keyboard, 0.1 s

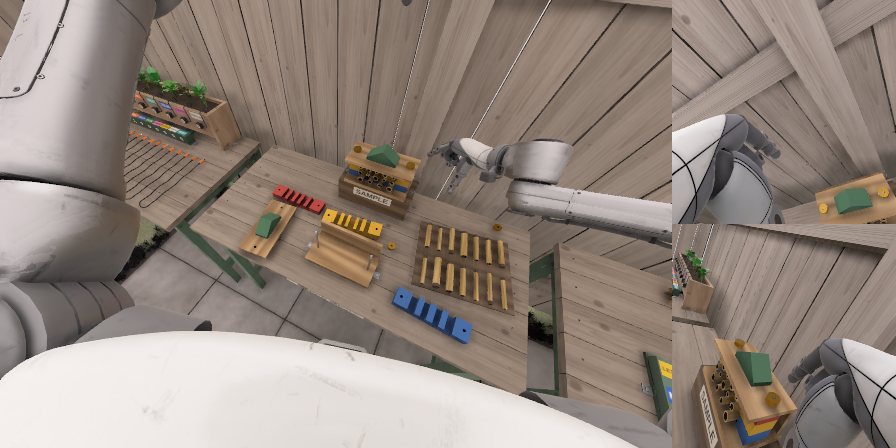R 296 451 481, -25 94 24, -29 -30 91, 73, tips 9 -10 133, 16 112 134, 7 47 81, -11 43 71. L 127 89 532, 0 100 0, -19 0 -98, 73, tips 9 10 133, 17 -112 134, 6 -47 80, -11 -43 71. Base. Camera 770, 0 83 55, 100 0 0

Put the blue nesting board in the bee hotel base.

R> a12 f6 s7 i1 q5 l2
